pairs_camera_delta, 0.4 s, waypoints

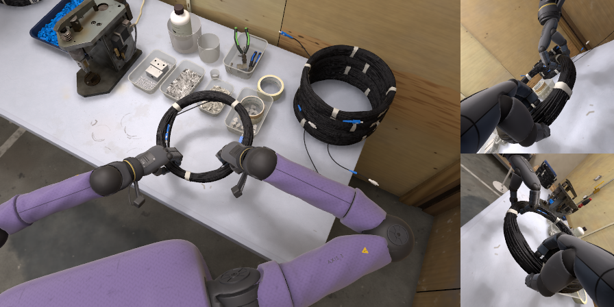R 7 33 888, 9 36 93, -69 -65 32, 20, tips 17 23 105, 26 58 106, 7 58 106. L -165 30 908, 30 15 94, -67 73 10, 19, tips 16 -17 106, 26 -52 106, 7 -52 106. Camera 940, 1 -43 -90

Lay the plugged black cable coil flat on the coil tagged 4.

R: position x=+99 y=+10 z=-33 rotation rx=+3.8 ry=+5.0 rz=+4.6 grip=-15 thumb thumb_x=+3 thumb_y=+31 thumb_z=-13 index index_x=+0 index_y=-21 index_z=-10 middle middle_x=+0 middle_y=-11 middle_z=-4 | L: position x=+104 y=-4 z=-15 rotation rx=+3.8 ry=+5.8 rz=+4.3 grip=-14 thumb thumb_x=+4 thumb_y=-36 thumb_z=-13 index index_x=+0 index_y=+20 index_z=-11 middle middle_x=+0 middle_y=+11 middle_z=-5
